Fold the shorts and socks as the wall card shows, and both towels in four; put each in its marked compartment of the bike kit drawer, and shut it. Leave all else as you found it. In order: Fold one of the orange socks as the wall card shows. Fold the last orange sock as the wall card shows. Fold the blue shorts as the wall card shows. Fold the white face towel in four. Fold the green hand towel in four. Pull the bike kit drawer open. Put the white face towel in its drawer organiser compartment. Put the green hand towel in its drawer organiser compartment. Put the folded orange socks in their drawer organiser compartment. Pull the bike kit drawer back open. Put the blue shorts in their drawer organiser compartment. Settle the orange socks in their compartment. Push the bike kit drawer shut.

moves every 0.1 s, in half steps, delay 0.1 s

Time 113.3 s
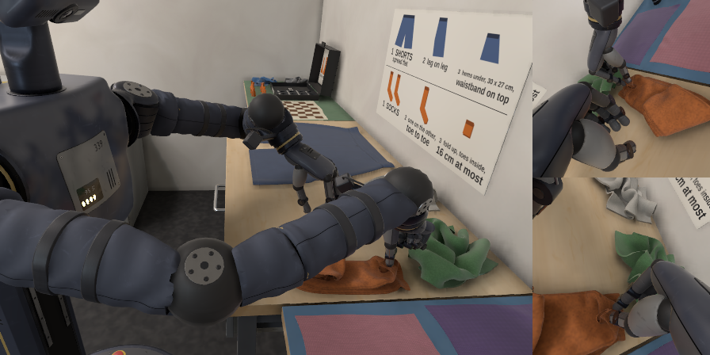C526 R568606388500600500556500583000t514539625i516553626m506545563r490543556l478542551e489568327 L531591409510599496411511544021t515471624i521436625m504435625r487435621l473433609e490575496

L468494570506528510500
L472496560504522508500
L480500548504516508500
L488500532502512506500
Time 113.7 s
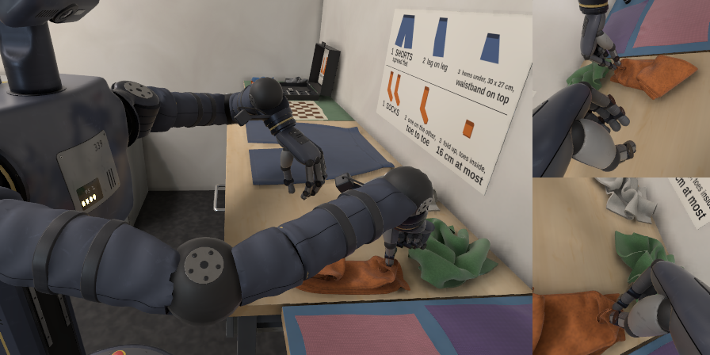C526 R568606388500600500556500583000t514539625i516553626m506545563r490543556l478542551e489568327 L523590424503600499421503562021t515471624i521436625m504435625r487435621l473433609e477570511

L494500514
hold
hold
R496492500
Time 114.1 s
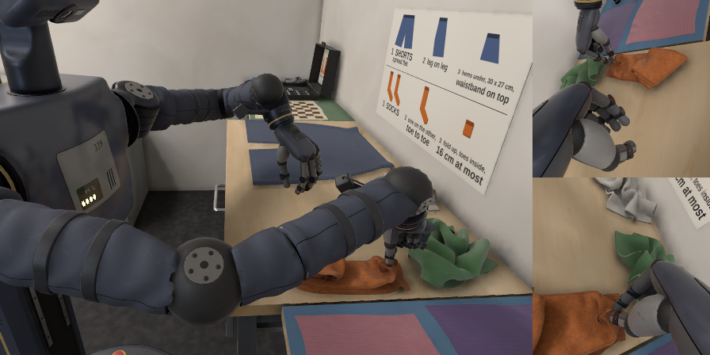C526 R568606388500600500556500583000t514539625i516553626m506545563r490543556l478542551e489568327 L522590428500600499425501566021t515471624i521436625m504435625r487435621l473433609e472568514

R492484500500498500500
R486476498500496500500
R480470498500496500500e500488478
R478472498500496500500e500486476
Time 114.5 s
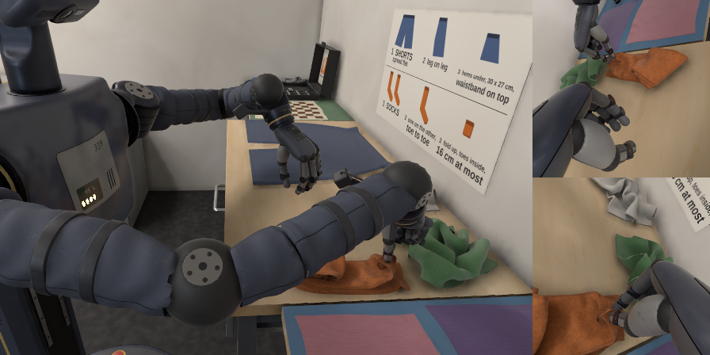C526 R566603388500600500555500584000t514539625i516553626m506545563r490543556l478542551e489567325 L522590428500600499425501566021t515471624i521436625m504435625r487435621l473433609e472568514

R476476498500494502500 L500498500
R474482498500492502500
R472486500500492500500
R468488498500490500500
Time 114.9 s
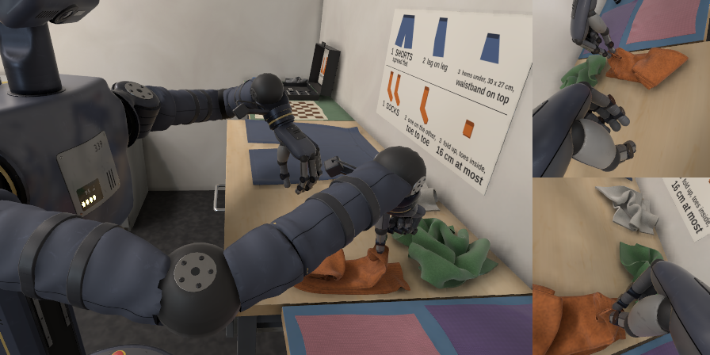C526 R561597388500600500551500586000t514539625i516554626m506545563r490543556l478542551e489566320 L522590428500600499425501566021t515471624i521436625m504435625r487435621l473433609e472568514

R466488498500488500500
R466490498500488500500
R464494498500488502500
R464496498500488502500
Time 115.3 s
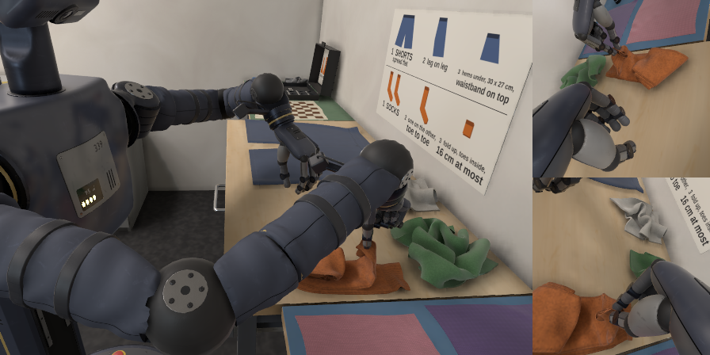C526 R554595388500600499544500590000t515539625i516554626m506545563r490543556l478542551e487567315 L522590428500600499425501566021t515471624i521436625m504435625r487435621l473433609e472568514

R466498498500488500500
R466502498500488500500
R466506498502490502500
R466512498502490502500
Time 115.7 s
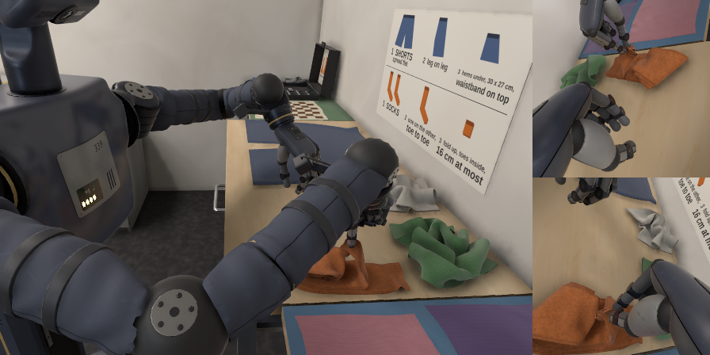C526 R546595387500600499536501593000t515539625i516554626m506545563r490543556l478542551e486569311 L522590428500600499425501566021t515471624i521436625m504435625r487435621l473433609e472568514

R468514498500488500500
R470518498500488500500
R470518498500488500500
R472520498500490502500
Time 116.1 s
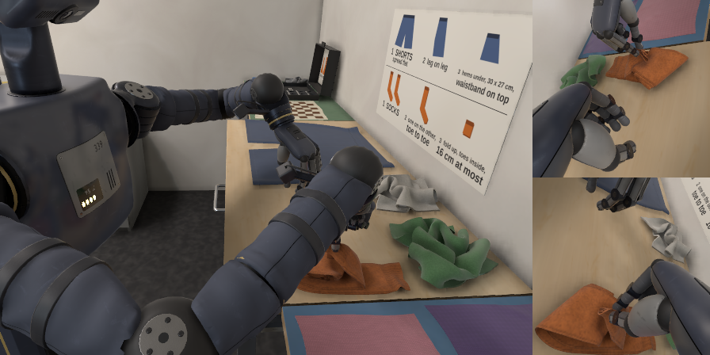C526 R539598387500600500528500596000t515539625i516554626m506545563r490543556l478542551e484573307 L522590428500600499425501566021t515471624i521436625m504435625r487435621l473433609e472568514

R474522500500492502500
R478522498500492500500
R480522498500492500500
R484518500500494500500
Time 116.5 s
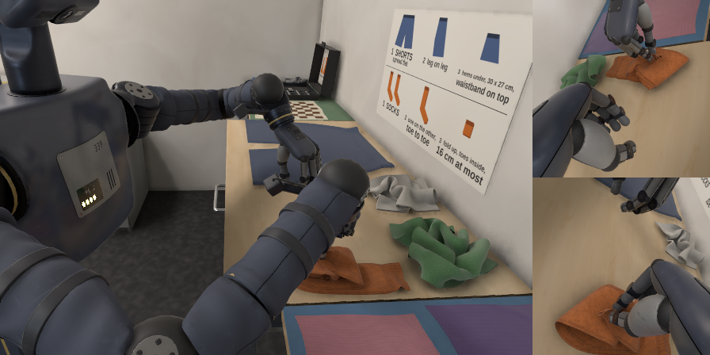C526 R534603387500600500521500598000t515539625i516554626m506545563r490543556l478542551e482576305 L522590428500600499425501566021t515471624i521436625m504435625r487435621l473433609e472568514

R490512500500496500500
R496506500
hold
hold
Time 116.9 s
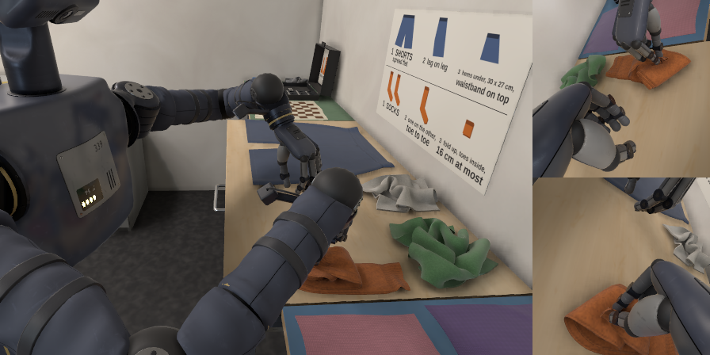C526 R531605387500600500518500598000t515539625i516554626m506545563r490543556l478542551e481578304 L522590428500600499425501566021t515471624i521436625m504435625r487435621l473433609e472568514

R500504500
R500508500t502522490i504478490m500500502r500499502l500499501
R498508500t501500497i500502499m500499507r500499504l500499503e500498498
R496504500t500484499i499513499m500499507r500497507l501497506e500496496
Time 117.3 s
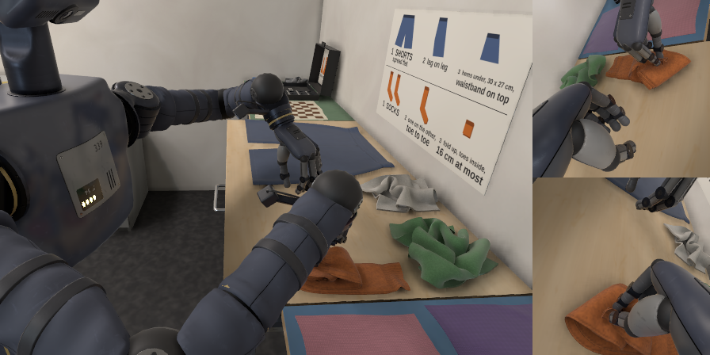C526 R531607387500600500518500598000t515539625i517555626m506544566r490542558l478541552e481578304 L522590428500600499425501566021t515471624i521436625m504435625r487435621l473433609e472568514

R494500498t500482500i499519499m500500506r500498508l501498507
R492500498t500483500i499518499m500500502r500499505
R492498500t500493500i499508500m500500502r500500502
R494496500t500499500m500500503r500500501l500500501
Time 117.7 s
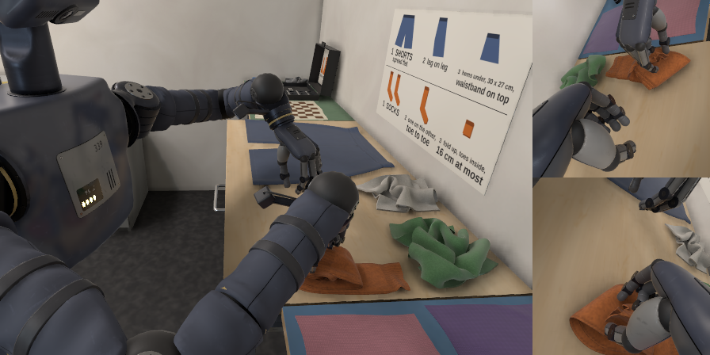C526 R530607387500600500518500598022t515521624i515572625m507544571r490540565l479539559e480578303 L522590428500600499425501566021t515471624i521436625m504435625r487435621l473433609e472568514

R494488500i500498500r500500501
R496478500
R498462500i500499500
R502454500
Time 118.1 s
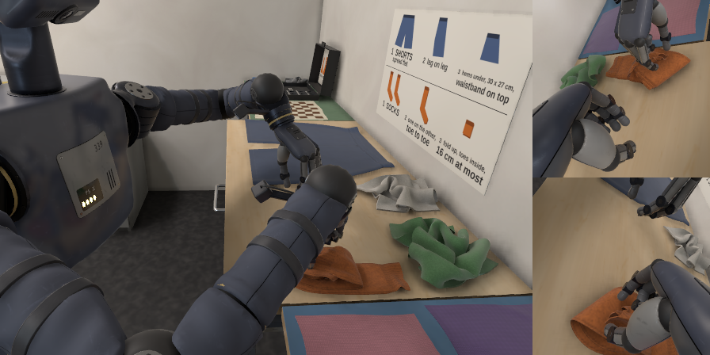C526 R529603387500600500518500598021t515522624i515572625m507544574r490540566l478539559e481577303 L522590428500600499425501566021t515471624i521436625m504435625r487435621l473433609e472568514

R502468500
hold
hold
hold
R510494500500508500500
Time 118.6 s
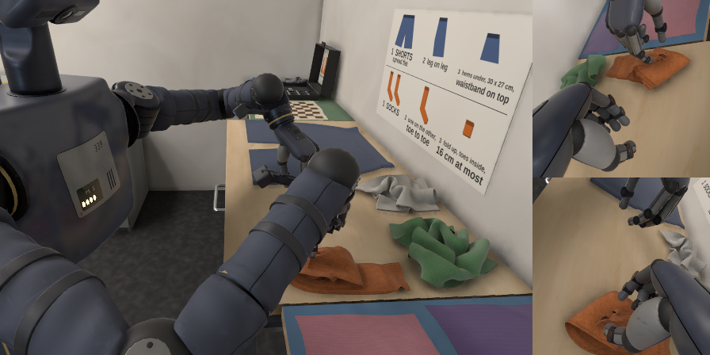C526 R529598387500600500518500598021t515522624i515572625m507544574r490540566l478539559e482574303 L522590428500600499425501566021t515471624i521436625m504435625r487435621l473433609e472568514

R524488502500516500500
R536484502500524500500
R544482502500532500500
R546484502500536500500
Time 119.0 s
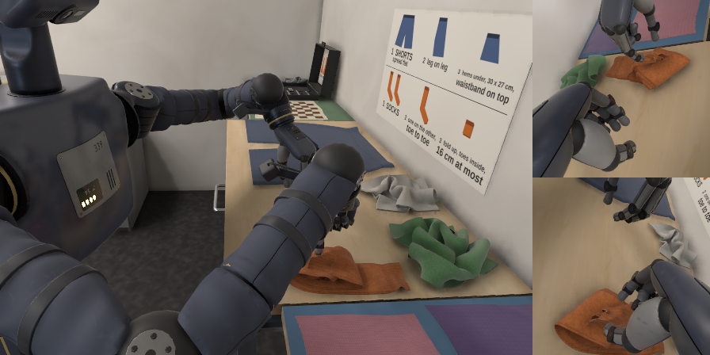C526 R534596387500600500529500596021t515522624i515572625m507544574r490540566l478539559e483572304 L522590428500600499425501566021t515471624i521436625m504435625r487435621l473433609e472568514

R546486500500536498500
R546492500500536498500
R544494502500536500500
R542496502500536500500e508478514
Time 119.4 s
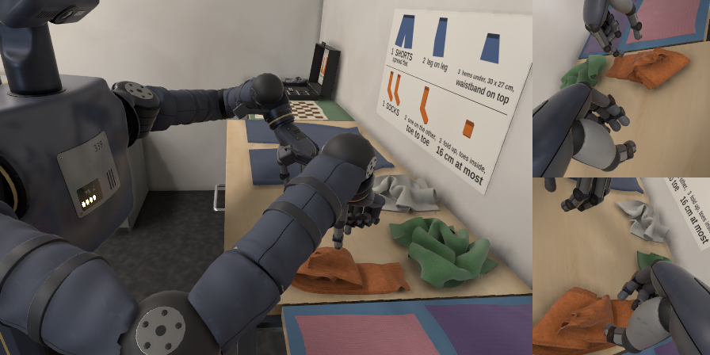C526 R544593387500600500553500584021t515522624i515572625m507544574r490540566l478539559e485569307 L522590428500600499425501566021t515471624i521436625m504435625r487435621l473433609e472568514

R540500502500536498500e508480514
R538504500498536498500e506492518
R536508500500536500500e506496520
R536514502500536500500
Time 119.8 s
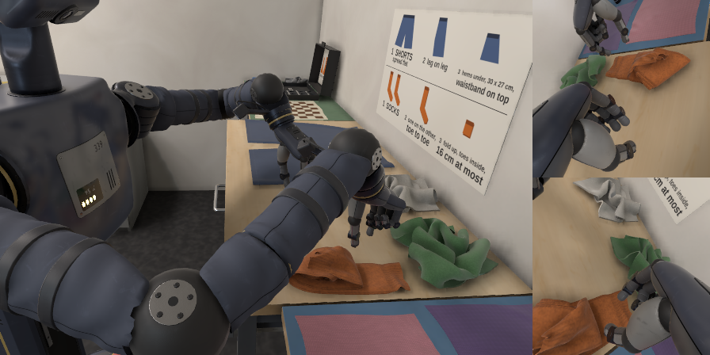C526 R553593387500600500574500567021t515522624i515572625m507544574r490540566l478539559e486565311 L522590428500600499425501566021t515471624i521436625m504435625r487435621l473433609e472568514

R536518502500536498500
R536520500500536498500
R534524500500536498500
R532530500498536500500
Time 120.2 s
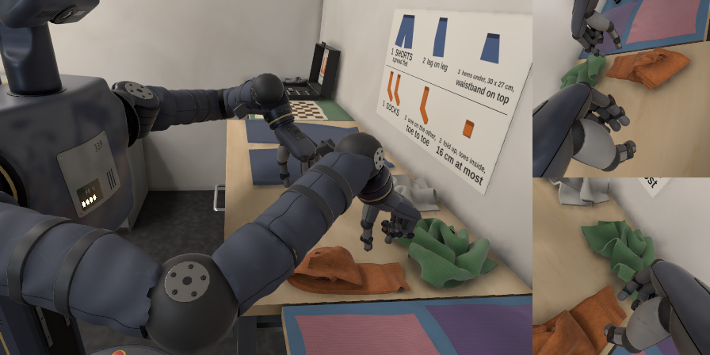C526 R561597387500600500590500544021t515522624i515572625m507544574r490540566l478539559e488565317 L522590428500600499425501566021t515471624i521436625m504435625r487435621l473433609e472568514

R530534502498534500500
R526534502500532498500
R522532500500530498500
R518526500500522500500e502498524
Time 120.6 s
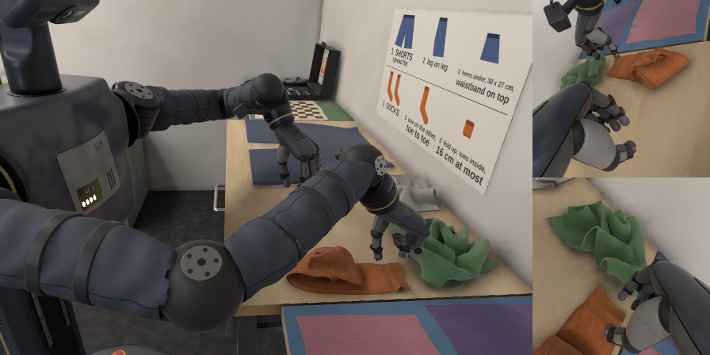C526 R568604388500600500598500519021t515522624i515572625m507544574r490540566l478539559e489567324 L522590429500600499425501566021t515471624i521436625m504435625r487435621l473433609e472568514

R512518500500516500500e502492516
R506508500e502494508
hold
R500500500
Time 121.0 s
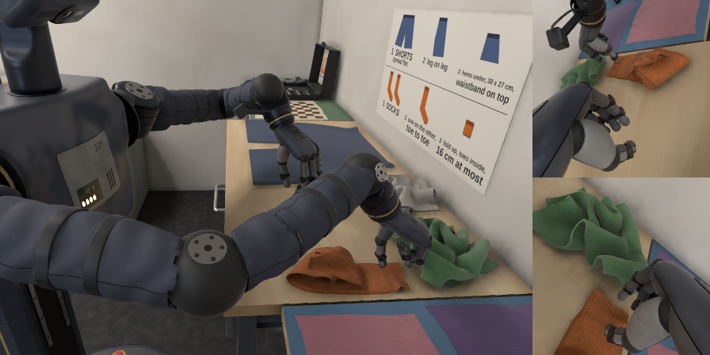C526 R571608388500600500600500506021t515522624i515572625m507544574r490540566l478539559e489566328 L522590429500600499425501566021t515471624i521436625m504435625r487435621l473433609e472568514

hold
Rt500504500i500496500
R498504500
R498508500t500504500i500495500e500494496
R498512498i500498500e500494494
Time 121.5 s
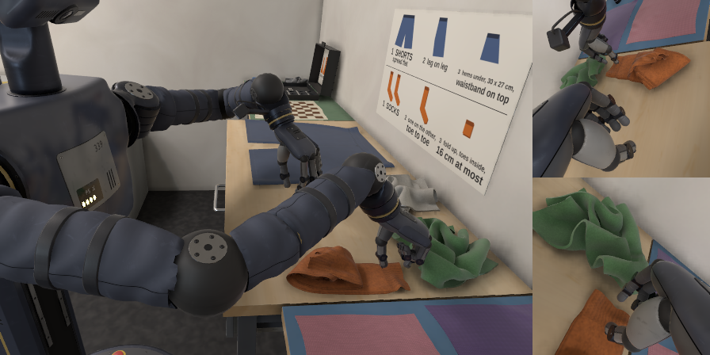C526 R571608388500600500600500507017t515524624i515569625m507544574r490540566l478539559e489566328 L522590429500600499425501566021t515471624i521436625m504435625r487435621l473433609e472568514

R498512498t500509498i501491498m500500499r500500499l500501499e500494494
R498516500t500502500i500497500m500500501r500500501l501500500
R498516500t500508498i501492498m500500499r500500498l501500499
R498516500t500499500i500501500m500500501r500500501l500500501
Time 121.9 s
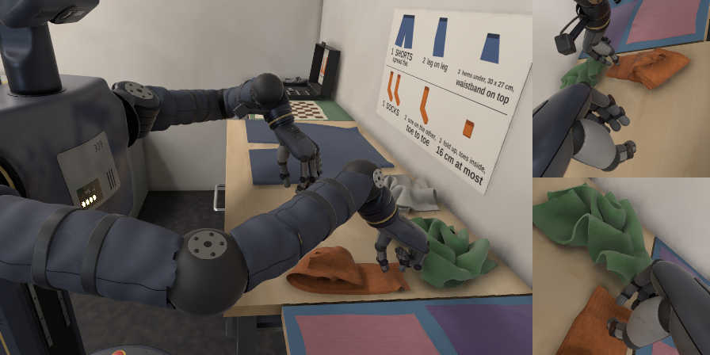C526 R570611387500600500600500507008t515531623i516562624m507544573r490540566l479539559e490565327 L522590428500600499425501566021t515471624i521436625m504435625r487435621l473433609e472568514

R500512500t499497501i499503501
R500510500r500500501l500500501
R500508500t500497501i499503501
hold
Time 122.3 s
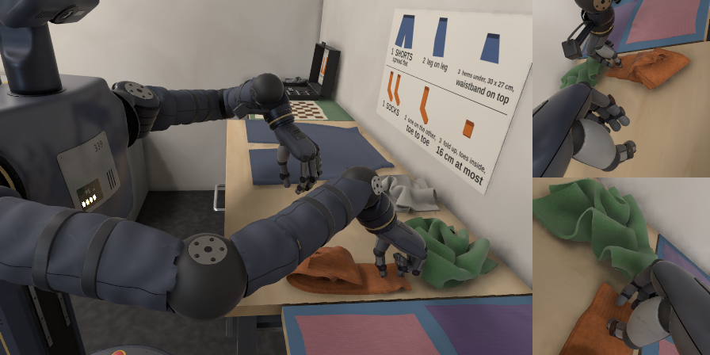C526 R570614388500600500600500507010t515529624i515564625m507544574r490540566l478539560e489567327 L522590428500600499425501566021t515471624i521436625m504435625r487435621l473433609e472568514

Ri500502500
Ri500503500
hold
Rt500503501i500498501
Rt500504500
R498506500t500504500i500496500
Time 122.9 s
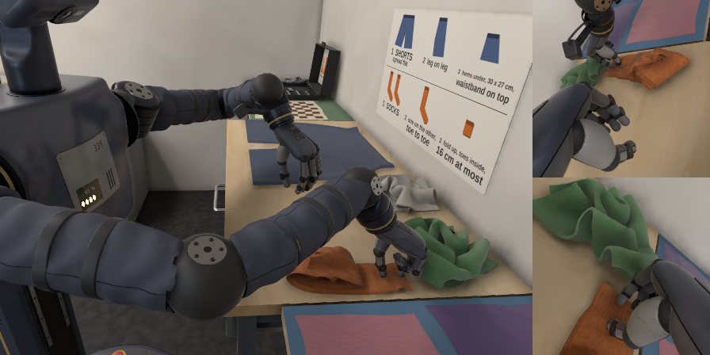C526 R570614388500600500600500507010t515529624i515565625m507544574r490540566l479539560e489567327 L522590428500600499425501566021t515471624i521436625m504435625r487435621l473433609e472568514

Rt500506500i500493500
Ri501493500
Rt501505500i501494500
Rt500506499i501492499
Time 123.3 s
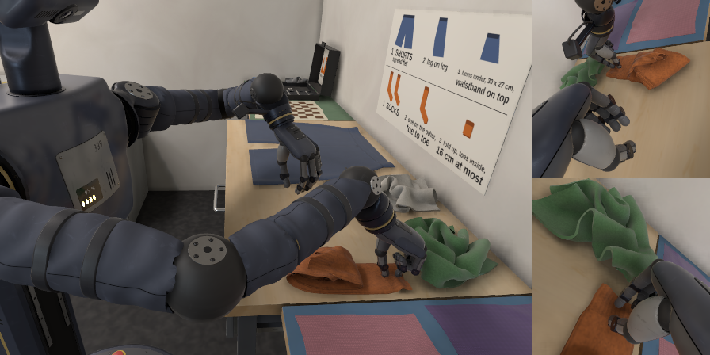C526 R570614388500600500600500507001t515535625i516558626m507544574r490540566l479539560e489567327 L522590428500600499425501566021t515471624i521436625m504435625r487435621l473433609e472568514

Ri501493499
Rt500505500i501494499
Rt500504500i501495499
Rt500505500i501495499
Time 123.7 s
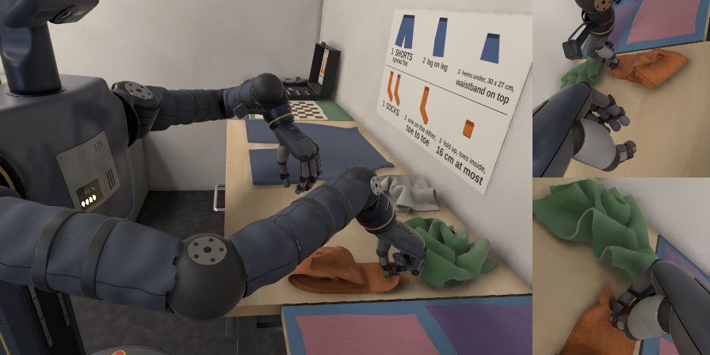C526 R570614388500600500600500507000t515539625i516553626m507544574r490540566l479539560e489567327 L522590428500600499425501566021t515471624i521436625m504435625r487435621l473433609e472568514

R500506498t501507499i501494498
Rt501507498i501493498
Rt502518493i503482493m500500497r500500498l500500498
Rt503527487i505474487r500500497l501500497
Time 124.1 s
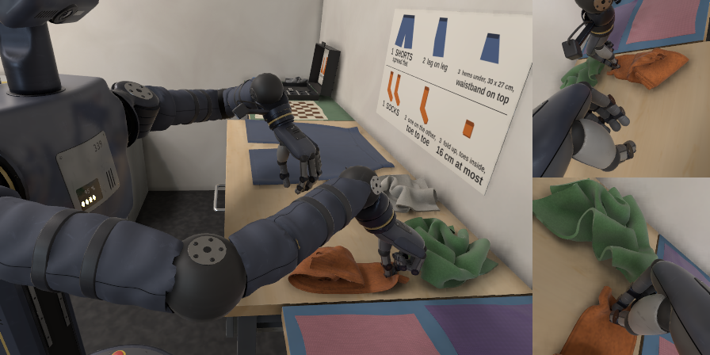C526 R570614388500600500600500507000t515541625i517551625m507544574r490540566l479539560e489567327 L522590428500600499425501566021t515471624i521436625m504435625r487435621l473433609e472568514

Rt504531485i506471484m500500497r500500497
Rt505532485i506471484m500500497r500500497l501501497
Rm500500497r500500497
R498506498m500500497r500500497l500500498
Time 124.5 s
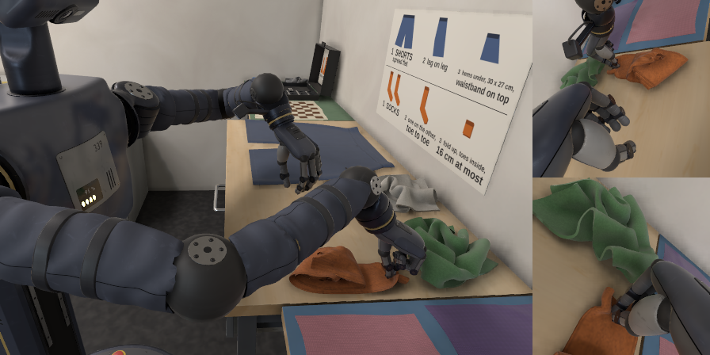C526 R570614388500600500600500507000t512542624i517549625m507544571r490540563l479539557e489567327 L522590429500600499425501566021t515471624i521436625m504435625r487435621l473433609e472568514

Rt507531485m500500497r500500497l500500498
R498504498m500500497l500500498
R496504498m500500497r500501497l500501498
Rm500500497l500501498
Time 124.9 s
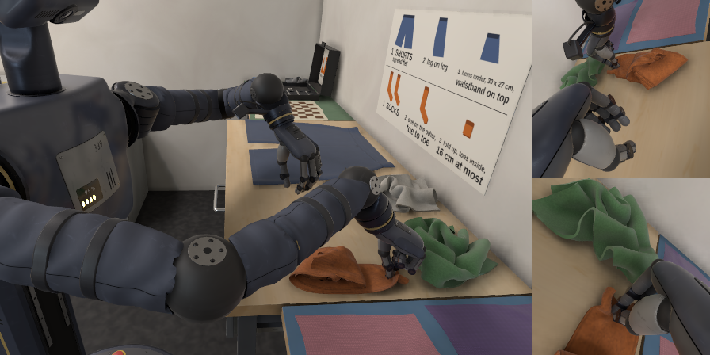C526 R570614388500600500600500507000t511543624i517549625m507544567r490540559l479540554e489567327 L522590429500600499425501566021t515471624i521436625m504435625r487435621l473433609e472568514

hold
Rm500501498r499501499l500501499
Rl500501499
Rr500501499
Rr500501499
hold
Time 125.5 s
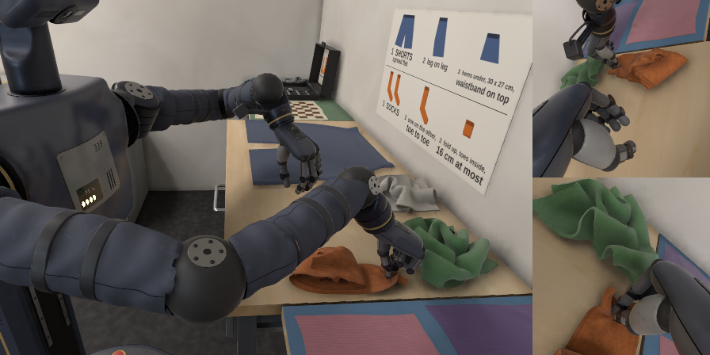C526 R569614388500600500600500507000t510543624i517549625m507545563r490542556l478542551e489567327 L522590428500600499425501566021t515471624i521436625m504435625r487435621l473433609e472568514

Rr500501499
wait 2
R496498498500500498500
R494490498500500496500
R490480498500500494500
R486472498500500492500
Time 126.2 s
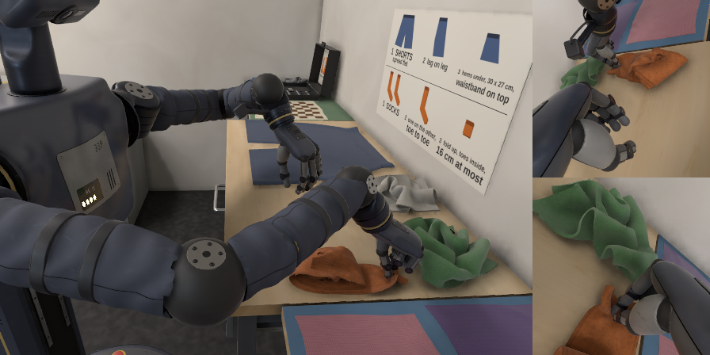C526 R569613388501600500600499507000t510543624i517549625m507545563r490543556l478542551e489567325 L522590428500600499425501566021t515471624i521436625m504435625r487435621l473433609e472568514

R484468498500500490500
R482470498502500488500
R478472498502500488500
R476472498500500488500t504500500i499502500m500499503r500500502l501499502
